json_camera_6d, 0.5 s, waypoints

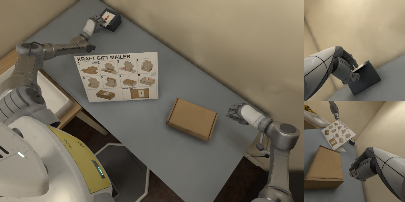R 375 68 858, -20 9 98, -59 -80 -5, 0, tips 18 44 134, 25 55 135, 6 54 135, -11 55 132. L -333 -521 1219, 41 -46 79, -27 76 59, 18, tips 16 -33 134, 25 -68 135, 7 -67 136, -11 -68 132. Base. Camera 1026, -2 -35 -93
{"right": {"position": [0.375, 0.068, 0.858], "rotation": [-0.780, 0.590, -0.208, -0.595, -0.802, -0.049], "gripper": 0.000, "thumb": [0.018, 0.044, 0.134], "index": [0.025, 0.055, 0.135], "middle": [0.006, 0.054, 0.135], "ring": [-0.011, 0.055, 0.132]}, "left": {"position": [-0.333, -0.521, 1.219], "rotation": [0.868, 0.458, -0.190, -0.273, 0.761, 0.588], "gripper": 0.018, "thumb": [0.016, -0.033, 0.134], "index": [0.025, -0.068, 0.135], "middle": [0.007, -0.067, 0.136], "ring": [-0.011, -0.068, 0.132]}, "base": [0.000, 0.000, 0.000]}

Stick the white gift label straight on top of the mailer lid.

{"right": {"position": [0.375, 0.068, 0.858], "rotation": [-0.780, 0.590, -0.209, -0.594, -0.803, -0.050], "gripper": 0.000, "thumb": [0.018, 0.047, 0.134], "index": [0.025, 0.053, 0.135], "middle": [0.006, 0.053, 0.135], "ring": [-0.011, 0.055, 0.132]}, "left": {"position": [-0.333, -0.521, 1.219], "rotation": [0.869, 0.457, -0.190, -0.272, 0.762, 0.588], "gripper": 0.004, "thumb": [0.017, -0.040, 0.134], "index": [0.025, -0.058, 0.136], "middle": [0.007, -0.062, 0.135], "ring": [-0.011, -0.057, 0.132]}, "base": [0.000, 0.000, 0.000]}
